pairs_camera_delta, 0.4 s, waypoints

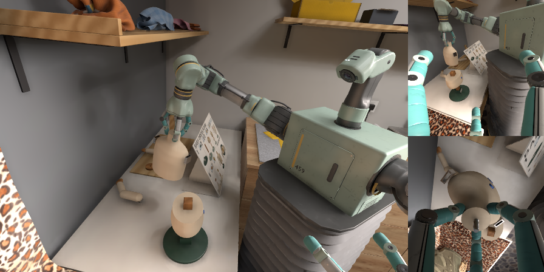R -109 -7 769, -24 84 49, 90 38 -20, 41, tips 0 -28 146, 25 14 146, -24 15 146. L 221 206 346, -22 -41 89, 93 -37 5, 142, tips 0 82 147, 71 -41 147, -71 -41 147. Base. Camera 731, 8 -88 -47

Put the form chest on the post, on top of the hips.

R: position x=+56 y=+5 z=-105 rotation rx=-9.7 ry=+31.7 rz=+13.8 grip=-15 thumb thumb_x=+0 thumb_y=+15 thumb_z=-6 index index_x=-19 index_y=-12 index_z=-9 middle middle_x=+18 middle_y=-11 middle_z=-8 | L: position x=+0 y=+0 z=+0 | base forward=+0 left=+0 turn_left=+0.0
